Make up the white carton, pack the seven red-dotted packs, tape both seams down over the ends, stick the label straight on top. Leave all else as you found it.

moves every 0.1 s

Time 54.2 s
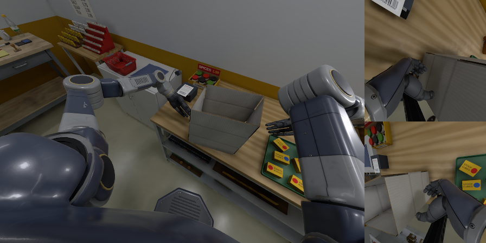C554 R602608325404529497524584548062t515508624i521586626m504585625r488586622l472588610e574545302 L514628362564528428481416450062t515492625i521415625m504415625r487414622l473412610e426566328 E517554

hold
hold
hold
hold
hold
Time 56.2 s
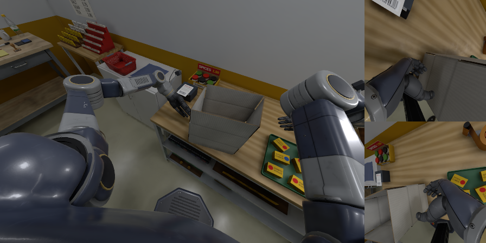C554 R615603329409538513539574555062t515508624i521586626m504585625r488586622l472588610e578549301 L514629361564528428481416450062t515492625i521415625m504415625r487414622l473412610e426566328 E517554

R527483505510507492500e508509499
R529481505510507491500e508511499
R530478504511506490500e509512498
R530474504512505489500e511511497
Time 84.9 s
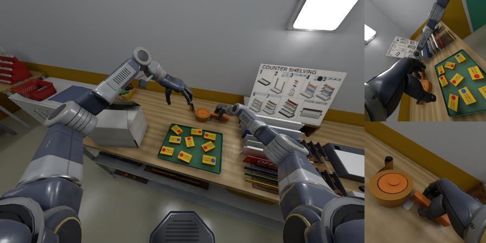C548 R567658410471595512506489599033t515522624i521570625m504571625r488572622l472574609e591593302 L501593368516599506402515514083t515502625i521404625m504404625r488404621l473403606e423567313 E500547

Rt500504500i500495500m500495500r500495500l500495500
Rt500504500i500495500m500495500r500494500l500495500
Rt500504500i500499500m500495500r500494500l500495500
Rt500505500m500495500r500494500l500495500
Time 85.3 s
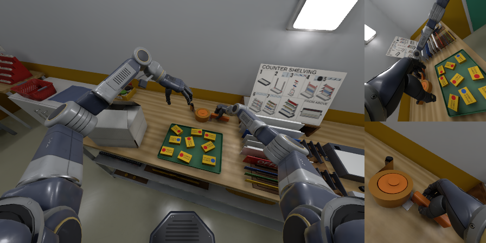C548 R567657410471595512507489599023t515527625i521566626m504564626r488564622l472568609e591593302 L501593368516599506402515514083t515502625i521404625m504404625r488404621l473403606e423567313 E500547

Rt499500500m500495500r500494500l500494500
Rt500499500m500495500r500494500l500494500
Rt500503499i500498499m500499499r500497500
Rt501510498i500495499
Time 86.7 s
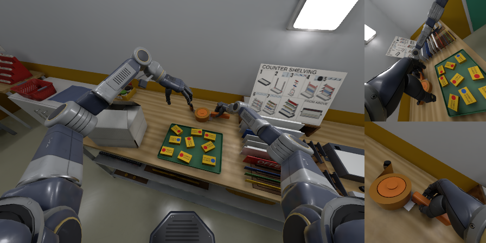C548 R566651410470595513507489599018t515530624i521565625m503561625r488558622l472560609e594590302 L501593368516599506402515514083t515502625i521404625m504404625r488404621l473403606e423566313 E500547

R496464499501500503500e510486500
R496464499501500503500i500495499m501496499r500499499e507487501
R495465500501500503500e505487502
R494466500501500503500e504487503
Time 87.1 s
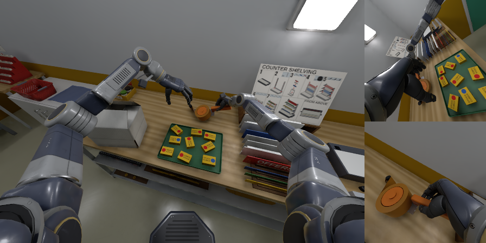C548 R564637411466593514507487599018t515529624i521563625m504561625r487559622l472560609e599584301 L501592368516599506402515514083t515502625i521404625m504404625r488404621l473403606e423566313 E500547

R493466501501500503500e502487504
R491467502501500503500e499487506
R490468502501500503500e498488505
R492474501501500503500e498491504
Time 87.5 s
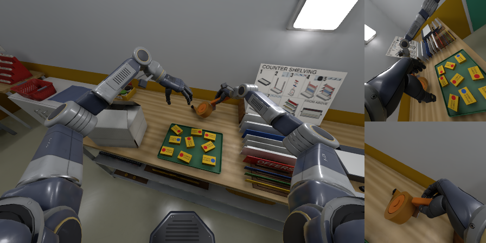C548 R561623413463591516508486599018t515529624i521562625m504561626r487559622l472560609e600578302 L501592368516599506402515514083t515502625i521404625m504404625r488404621l473403606e423566313 E500547

R495482500
R497490499
hold
hold
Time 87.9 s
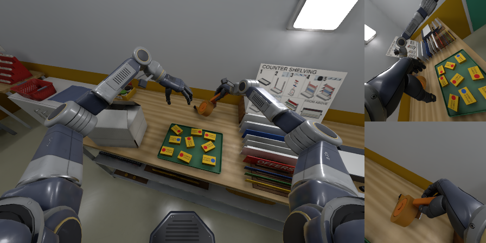C548 R560618413461591516508486599018t515529624i521562625m504562626r487559622l472560609e600576303 L501592368516599506402515514083t515502625i521404625m504404625r488404621l473403606e423566313 E500547

R499498498
R498497499t502519494i500495498m500493497r501496499
R495490500497500494500t504533486i500488495m500489495r501495498
R491482502494500487500t506544477i499481492m500486493r501493497
R490476502494500485500t505544476i499481492m501486493
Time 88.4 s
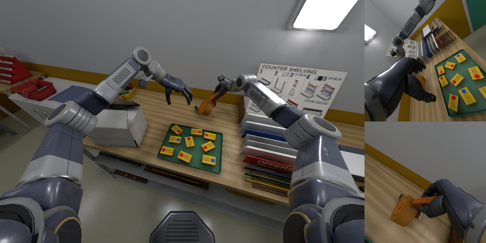C548 R558615414470595512507489599016t516531624i520562625m503561625r488558621l472560609e597571306 L500592368516599506402515514083t515502625i521404625m504404625r488404621l473403606e423566313 E500547

R490473501495500487500t505544476i500479491m501484493l500498500
R492468501496500490500r501495498
R494466500497500492500t504543476
R496471499498500495500t503544476e483478509
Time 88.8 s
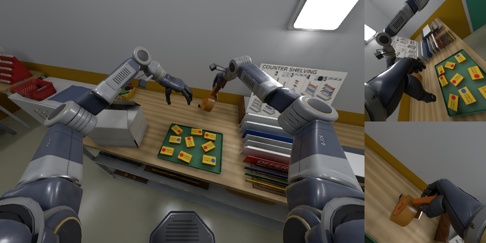C548 R556603415487599506505495600015t517531624i523562625m503561625r488557621l472558609e589559311 L501592368516599506402515514083t515502625i521404625m504404625r488404621l473403606e423566313 E500547

R497479499498500497500e485484506
R499488498499500498500
hold
hold
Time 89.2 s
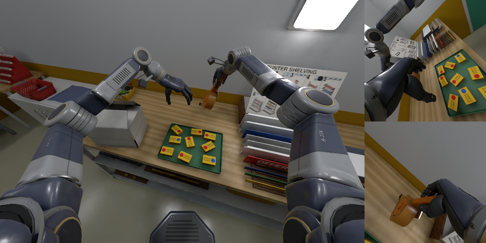C548 R555598415491599504505497600015t517531624i524562625m503561626r488557621l472558609e587555312 L501592368516599506402515514083t515502625i521404625m504404625r488404621l473403606e423566313 E500547

hold
hold
hold
Ri496479491m502484492r502483491l505488495
Rl506486494
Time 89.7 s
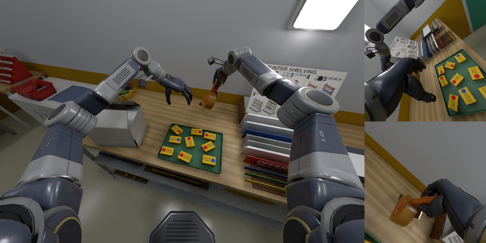C548 R555598415490599504505496600015t517531624i522562625m503561625r489555620l474555608e587555312 L501592368516599506402515514083t515502625i521404625m504404625r488404621l473403606e423566313 E500547

Rr501486492l506486493
Rt500543476r499489494l505488492
Rr499491495l503491493
Rt498542477r500494497l502495494
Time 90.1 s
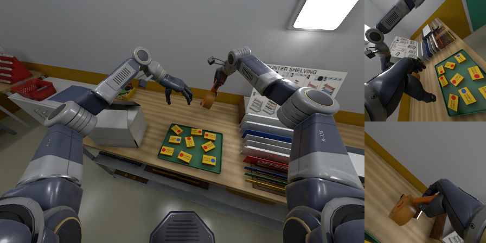C548 R555598415490599504505496600015t519532624i519563625m505560625r488547617l481537598e587555312 L501592368516599506402515514083t515502625i521404625m504404625r488404621l473403606e423566313 E500547

Rr501501500l501497495
hold
hold
R499496498l501498495 L499498498
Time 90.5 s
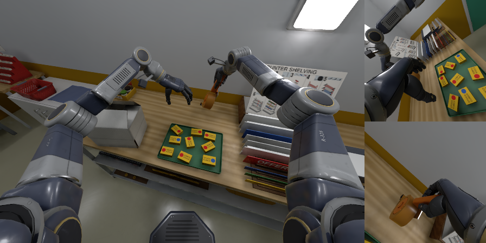C548 R555598415490599504505496600015t518532624i519563625m505561625r488549617l482534593e587555312 L501592368516599506402515514083t515502625i521404625m504404625r488404621l473403606e423566313 E500547

R499492498e496495502 L499494498e503495502
R500486498l500499495e496489502 L500487498e503488501
R500480497l500499495e496483502 L500482498e503482501
R500476497l500499495e496480502 L500478498e503479501
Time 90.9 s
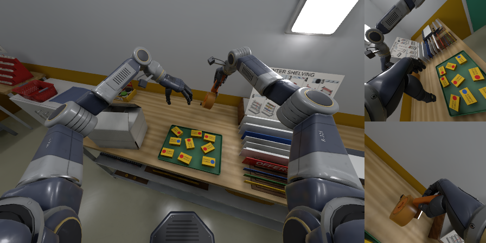C548 R555598415490599504505497600015t518532624i519563625m505561625r488549617l483532586e587555312 L501592368516599506402515514083t515502625i521404625m504404625r488404621l473403606e423566313 E500547

R499471498l500499495e495478502 L499473498e503476502
R499470498e495477502 L499472498e503476502
R499475497e496479502 L499476498e503478501
R500478498e496480502 L500479498e503479501
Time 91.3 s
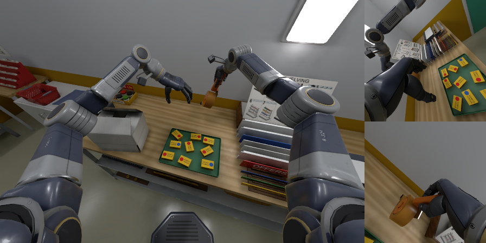C548 R555596415491599504505496600015t518532624i519563625m505561625r488549617l483532582e586554312 L500590368516599506402515514083t515502625i521404625m504404625r488404621l473403606e423566313 E500547

R500476498e496479502 L500478498e503478501
R499476498e496479502 L500478498e503478501
R499475497e496478502 L499477498e503478501
R500475497e496478502 L499477498e503478501
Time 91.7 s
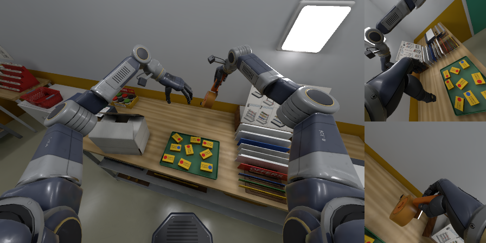C548 R555596415490599504505497600015t518532624i519563625m505561625r488549617l483532581e586554312 L501591368516599506402515514083t515502625i521404625m504404625r488404621l473403606e423566313 E500547

R500475497e496479502 L499477498e503478501
R500477498e496480502 L500479498e503478501
R499477498e495479502 L500478498e503478501
R499476498e495479502 L500478498e503478501
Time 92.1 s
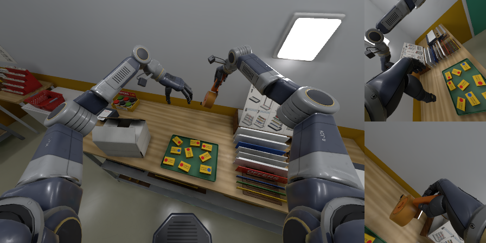C548 R555596415490599504505497600015t518532624i519563625m505561625r488549617l483532581e586555312 L501591368516599506402515514083t515502625i521404625m504404625r488404621l473403606e423566313 E500547

R499478497e496480502 L499481498e502480501
R499484497e497484501 L499486498e502483501
R500490497e497491501 L499491498
hold
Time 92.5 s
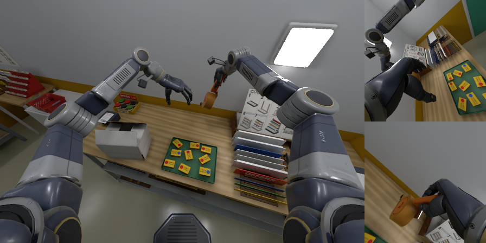C548 R555598415490599504505496600015t518532624i519563625m505561625r488549617l483532581e587555312 L501593368516599506402515514083t515502625i521404625m504404625r488404621l473403606e423567313 E500547

hold
L500499498
R499497498
hold
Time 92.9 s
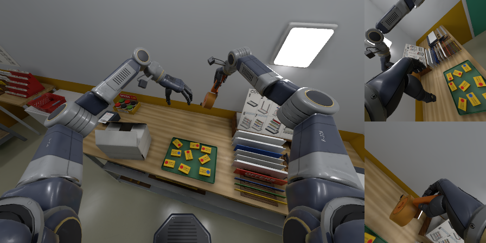C548 R555598415490599504505497600015t518532624i519563625m505561625r488549617l483532581e587555312 L501593368516599506402515514083t515502625i521404625m504404625r488404621l473403606e423567312 E500547

B500502500
B502508500
B504516499
B506525499
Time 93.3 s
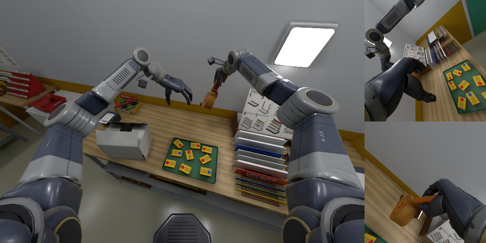C548 R555598415490599504505496600015t518532624i519563625m505561625r488549617l483532581e585555313 L500592368515599506402514514083t515502625i521404625m504404625r488404621l473403606e421567313 E500547

B508534499
B510542499
B511548499
B512554499
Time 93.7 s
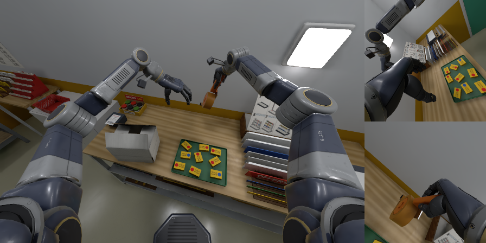C548 R554598415490599504505497600015t518532624i519563625m505561625r488549617l483532581e585555312 L500593368516599506402515514083t515502625i521404625m504404625r488404621l473403606e422567312 E500547

B513558498
B514560497
B515562498
B515563498
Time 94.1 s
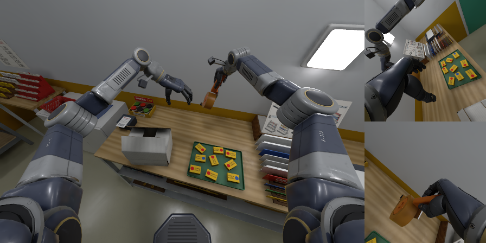C548 R555598415490599504505496600015t518532624i519563625m505561625r488549617l483532581e586555312 L501593368516599506402515514083t515502625i521404625m504404625r488404621l473403606e423567313 E500547

B514562498
B514560498
B513557499
B512552498
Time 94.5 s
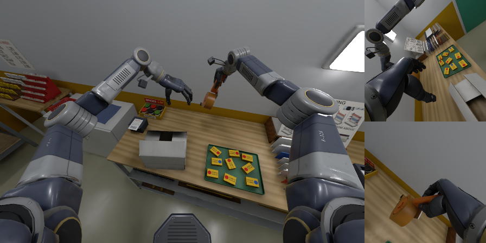C548 R555598415491599504505497600015t518532624i519563625m505561625r488549617l483532581e588555312 L501593368516599506402515514083t515502625i521404625m504404625r488404621l473403606e424567312 E500547

B511546498
B509539499
B507532499
B506524499
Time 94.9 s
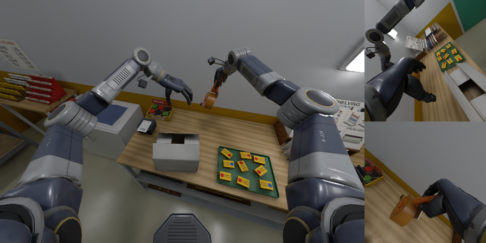C548 R555598415491599504505497600015t518532624i519563625m505561625r488549617l483532581e588555312 L501593368516599506402515514083t515502625i521404625m504404625r488404621l473403606e424567312 E500547

B504515499
B501506500
hold
hold
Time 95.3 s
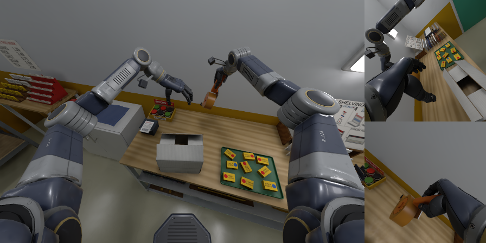C548 R555598415491599504505497600015t518532624i519563625m505561625r488549617l483532581e588555312 L501593368516599506402515514083t515502625i521404625m504404625r488404621l473403606e424566312 E500547

hold
hold
hold
hold
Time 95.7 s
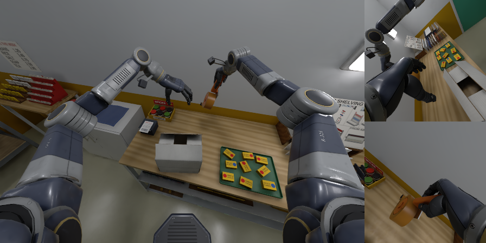C548 R555598415490599504505496600015t518532624i519563625m505561625r488549617l483532581e586555312 L500593368516599506402515514083t515502625i521404625m504404625r488404621l473403606e423567313 E500547

hold
hold
hold
R488494483497510506500 Lt500502500i500498500m500498500r500498500l500498499
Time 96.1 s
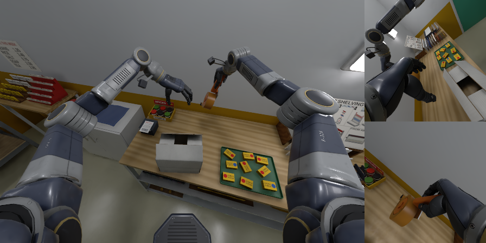C548 R555598415490599504505496600015t518532624i519563625m505561625r488549617l483532581e587555312 L501593368516599506402515514083t515502625i521404625m504404625r488404621l473403606e423567312 E500547

R474490470494519511500
R470488466494521512500 L499501497500498500500m500498500
R474489468494521511500 L500503496500496500500
R480491471494518510500e501492499 L503508494499491500500
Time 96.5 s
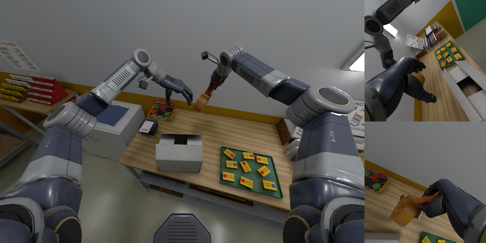C548 R543594402475597501534508594015t518532624i519563625m505561625r488550617l483532581e591551310 L501593368515599506402515511087t515504625i521402625m504402625r488402621l473401605e422567312 E500547

R488493476495514508500e502492498 L506514492498485501500
R495495480496511507500 L509520490498479501500
R500496482497509506500 L511523489498475501500
R503496483497507505500 L511524488498474501500e488503493
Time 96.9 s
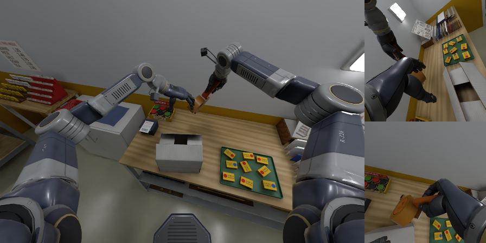C548 R540593394465594501550517585015t518532624i519563625m505561625r488550617l483532581e594549308 L505602364512599507403513480087t515504625i521402625m504402625r488402621l473401605e416571308 E500547

R502497484498506504500 L511524487497474501500e492496496
R502497484498507504500 L511524487497473501500e496492499
R502497484498507504500 L511525487498473501500
R503497484497507505500 L511525488497473501500
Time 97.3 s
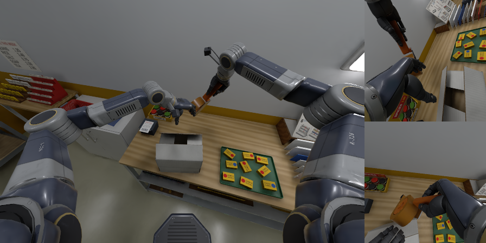C548 R541592387460592502557523579015t518532624i519563625m505561625r488550617l483532581e598548305 L509613360507600507418509443087t515504625i521402625m504402625r488402621l473401605e413568308 E500547

R502496485497507505500 L512524488497473501500
R505497484497508505500 L512524488497473501500
R507496481497509506500e511499492 L511524489498473501500r500499500
R514495478496511508500e516498487 L511523489498474501500r500498500
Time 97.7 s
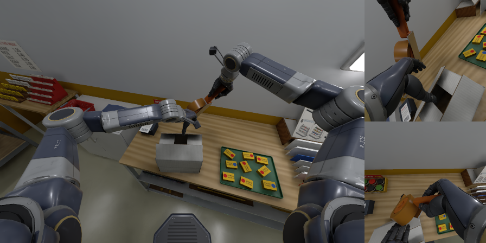C548 R543591381455589504565530569015t518533624i519564625m505562626r488550617l483532581e603548302 L514625355503600505448505415087t515504625i521402625m504402625r488402622l473401605e422571311 E500547

R523495478495515510500e520500483 L512521487498475501500
R532494476494519512500 L512521487497475501500
R535494474493520512500 L512519487497476501500
R530495478494517510500 L510515489498481501500
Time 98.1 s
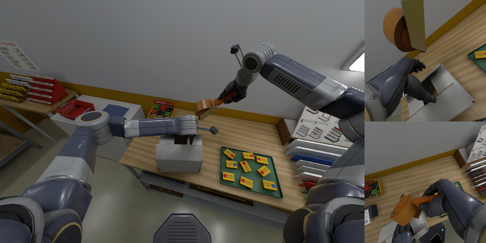C548 R555589371443582511575546547015t518533624i519564625m505562626r488550617l483532581e613549292 L519634350500600501483501401087t515504625i521402625m504402625r488401622l473401605e436578315 E500547

R520496485496512508500 L507510492499487500500e522504503
R508497492 L502505496500493500500e511500502
R500498497
R497498499500500501500
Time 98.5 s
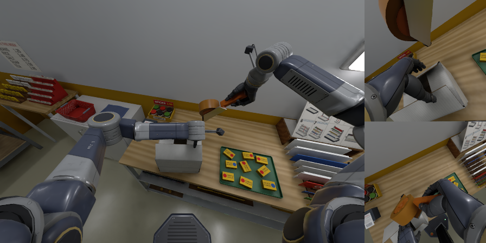C548 R560588368439578514577553536015t518533624i519564625m505562626r488550617l483532581e616550288 L521637348500600501496501400087t515504625i521402625m504402625r488401622l473401605e441579316 E500547

hold
R496499498 L499500498t500497500i500504500m500504500r500504500l500499500
R481502500502500500500e492498510 L500508498t500489500i500512500m500512500r500512500l500505502
R463506502503501499500e483496520 L500516498i500512500m500512500r500512500l500506503
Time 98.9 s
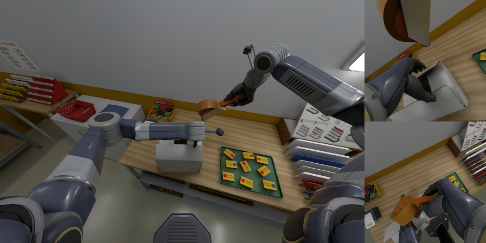C548 R557589368439578515577552536015t518533624i519564625m505562626r488550617l483532581e615550290 L521639348500600501496501400077t515500625i521408625m504407625r488406622l472402605e441580316 E500547

R454507503503501499500e478499525 L499520498t500491499i500505500m500505500r500505500l500506503
R452508504503500499500e475501526 L498521498t500502500r500505500l500510502
R453508504503500499500e473500525 L499521499t500497500i500503500m500501500r500505500l500509502
R455508503502501499500e471500524 L500522498t500495500i500506500m500504500r500505500l500507501
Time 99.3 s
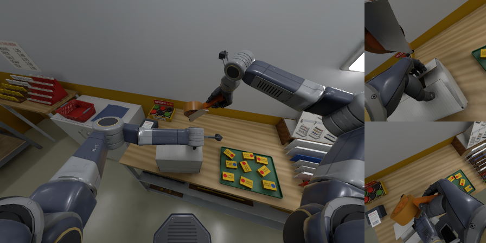C548 R537594370442579519579549538015t518533624i519564625m505562626r488550617l483532581e605549301 L522648348500600501496501400067t515495625i521414625m504412625r488416622l473414609e443584315 E500547

R456507502502501499500e467500524 L500522498t501493500i500505500r500504500l500504500
R456508502502500499500e466501522 L500522497499499500500t501494500i500504500m500504500r500498500l500498500
R455508499501500499500 L500519497t501493500
R455508497500501499500 L500516497t501492499i500502500m500501500
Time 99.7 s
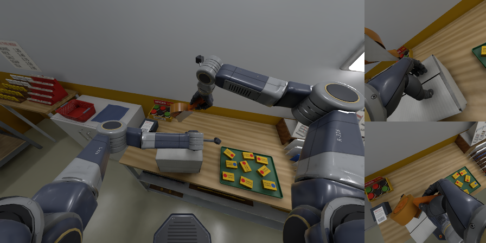C548 R517598372445581520581545538015t518533624i519564625m505562626r488550617l483532581e590549311 L522655349500600501496501400053t514486624i521420625m504418625r488416622l472414609e444587314 E500547

R454508493498501498500 L500512498t502492499i500502500
R453508490497501498500e455502515 L500508498t502492499i500503500m500501500
R453508488496502498500e452500512 L500507498t502496500i500502500
R454508487495502498500e450503509 Lt501499500i500501500m500499500
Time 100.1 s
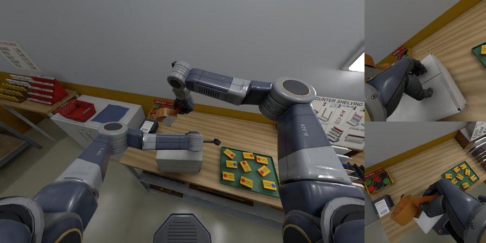C548 R496603368449584517584543534015t518533624i519564625m505562626r488550617l483532581e570550318 L523657349500600501496501400050t514483624i520419625m504418625r488415622l472413609e445588314 E500547

R455509486495501497500e450505505 Lt501502500i501500500
R458511483495501497500e450505502 Lt501503500i501499500
R462512478494502496500e453506498 Lt501504501m500498501
R467514473493502494500e454508495 L500507497i500498501
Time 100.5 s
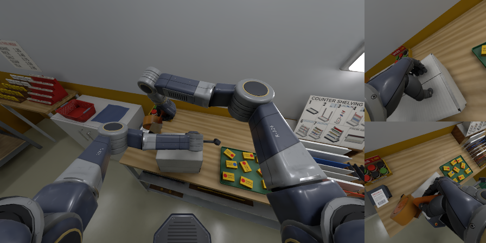C548 R477608360456589510587540528015t518533624i519564625m505562626r488550617l483532581e548552318 L523656349500600501497501400051t514484623i521419625m504418625r488415622l472413609e445588314 E500547

R471516468493502492500e454509492 Lt501504501
R475517466492502492500e457510489
R481514472493501493500e465509488 Lt501505501i500497500e501503499
R488509481495501495500e476505491
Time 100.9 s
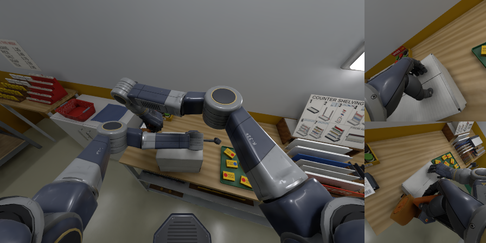C548 R466615346468595500593531521015t518533624i519564625m505562626r488550617l483532581e529556314 L523655349501600501496501400051t515484624i521419626m504418625r488415622l472413609e445588314 E500547

R495503491e487503496
Re497503500
R503498500 Lt500505500
hold
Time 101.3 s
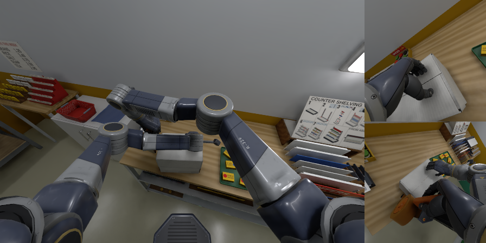C548 R464619344470595499593530520015t518533624i519564625m505562626r488550617l483532581e526559313 L523657349500600500496500400052t514485624i521418625m504418625r488415622l472413609e445589314 E500547

hold
hold
hold
R502498500
R503498501 Lm500497500
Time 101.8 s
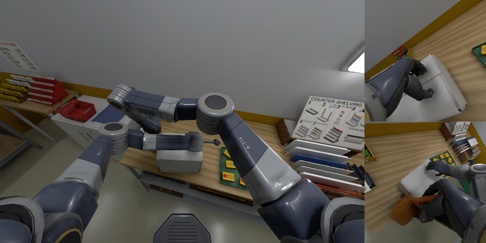C548 R465619344470595499593530520015t518533624i519564625m505562626r488550617l483532581e527559313 L523657349500600501496501400052t514485624i521418625m504418625r488415622l472413609e445589314 E500547

hold
R502499500
hold
hold
R507498500499504494500
